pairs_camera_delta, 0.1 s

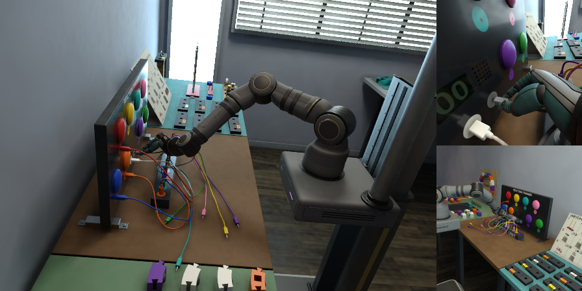R -278 23 1250, -88 45 16, -9 -49 87, 1, tips 13 29 105, 13 47 106, 6 38 53. Base. Camera 734, 12 -87 -48

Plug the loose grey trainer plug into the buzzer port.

position x=-1 y=+0 z=-1 rotation rx=-0.2 ry=-0.4 rz=-0.1 grip=-1 thumb thumb_x=+5 thumb_y=+27 thumb_z=-13 index index_x=+6 index_y=-28 index_z=-15 middle middle_x=+0 middle_y=+0 middle_z=-1 | base forward=+0 left=+0 turn_left=+0.0
